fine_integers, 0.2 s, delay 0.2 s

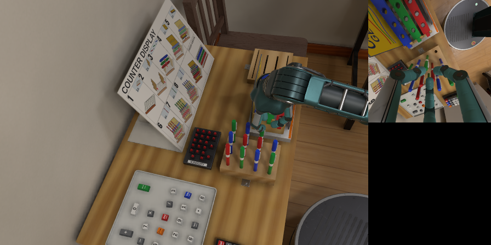R 447 83 178, 1 -1 -100, -75 66 -1, 19, tips 0 -18 152, 15 9 152, -15 9 153. Base. Camera 261 578 936, 40 -41 -82, -81 -58 -11
44660,8325,17831,-13010,28537,-165,1904,0,-1804,15222,1535,886,15199,-1533,885,15255,0,0,0

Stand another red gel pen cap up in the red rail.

44095,11868,15677,-13020,28543,-56,1926,0,-1813,15222,1474,828,15201,-1519,862,15247,-2,0,0
